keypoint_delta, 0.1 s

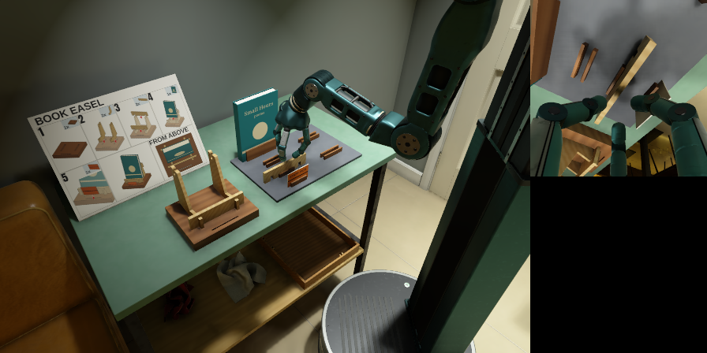R 44 637 886, -16 98 -13, 60 -1 -80, 34, tips 0 -25 152, 22 13 152, -22 13 153. Base. Camera 1526, -2 63 77, 100 3 0

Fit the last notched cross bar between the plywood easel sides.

R499505499498500504504500497t500500500i500500500m500500500 B500500500
